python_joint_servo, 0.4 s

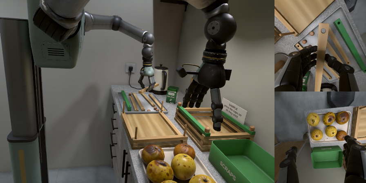R joints -37 126 27 98 -70 26 33, 505 -453 302, 0 0 -100, 0 100 0, 126, tips 0 -75 145, 23 74 147, 0 74 147, -23 74 147. L joints 96 50 -110 103 -70 -1 103, 525 271 148, 6 -4 -100, -76 65 -7, 16, tips 0 19 144, 23 -15 146, 0 -15 146, -23 -15 146. Torso joints 918. Base. Camera 198 -934 521, 21 93 -31, 98 -19 8
right.servo_j([-0.644, 2.201, 0.474, 1.715, -1.224, 0.446, 0.568])
right.gripper.move(0.126)
right.move_thumb(0.000, -0.075, 0.145)
right.move_index(0.023, 0.074, 0.147)
right.move_middle(0.000, 0.074, 0.147)
right.move_ring(-0.023, 0.074, 0.147)
left.servo_j([1.673, 0.867, -1.923, 1.806, -1.221, -0.024, 1.794])
left.gripper.move(0.016)
left.move_thumb(0.000, 0.019, 0.144)
left.move_index(0.023, -0.015, 0.146)
left.move_middle(0.000, -0.015, 0.146)
left.move_ring(-0.023, -0.015, 0.146)
torso.move(0.918)
base.move(0.000, 0.000, 0.000)

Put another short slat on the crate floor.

right.servo_j([-0.646, 2.200, 0.474, 1.716, -1.223, 0.444, 0.568])
left.servo_j([1.678, 0.817, -1.931, 1.900, -1.209, -0.028, 1.640])
left.gripper.move(0.001)
left.move_thumb(0.000, -0.005, 0.133)
left.move_index(0.023, -0.002, 0.141)
left.move_middle(0.000, -0.002, 0.141)
left.move_ring(-0.023, -0.002, 0.141)
